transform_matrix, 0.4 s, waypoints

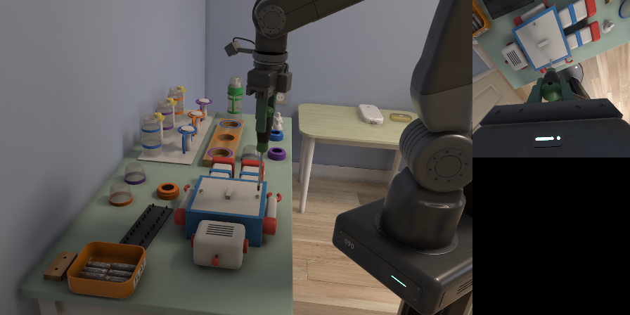R 281 -261 264, 0 0 -100, -85 -53 0, 31. Base. Camera 776 386 585, -49 -75 -45, -85 53 4
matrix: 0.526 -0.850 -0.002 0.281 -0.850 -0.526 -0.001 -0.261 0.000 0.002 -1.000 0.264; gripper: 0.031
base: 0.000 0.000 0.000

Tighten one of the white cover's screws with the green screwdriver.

matrix: 0.577 -0.816 0.002 0.281 -0.816 -0.577 -0.001 -0.261 0.002 -0.002 -1.000 0.264; gripper: 0.021
base: 0.001 0.000 0.000
